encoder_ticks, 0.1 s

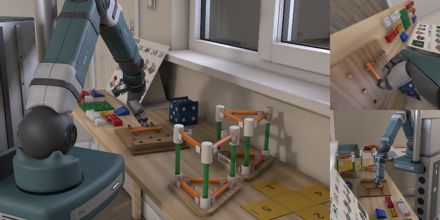R joints -98 34 96 21 -45, -15 596 798, 42 7 -91, -67 70 -25, 16, tips 16 25 124, 15 68 126, 6 44 74. Torso joints 477. Base. Camera 611 -664 1248, -38 88 -28, 92 40 0
929,2438,3136,2290,1537,16,16,25,124,15,68,126,6,44,74,477,0,0,2048

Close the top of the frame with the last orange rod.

929,2441,3136,2288,1537,14,16,28,124,15,66,126,6,44,75,477,0,0,2048
